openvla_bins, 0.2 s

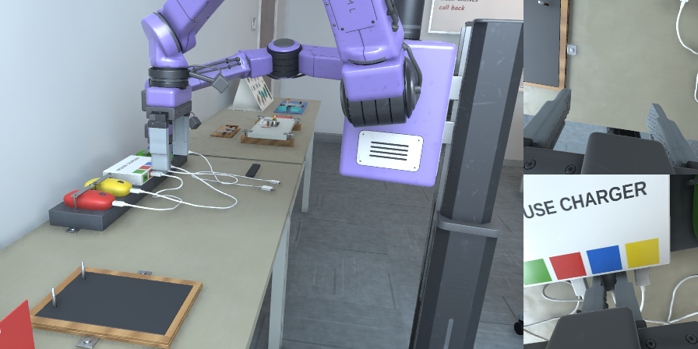R -258 -18 1203, -7 95 30, 16 -29 94, 15. L -162 -35 818, -4 95 30, 16 -29 94, 92. Base. Camera 413, 4 -95 -30

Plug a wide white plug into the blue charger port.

128 128 128 128 128 128 67 128 128 128 128 128 128 250 128 128 128
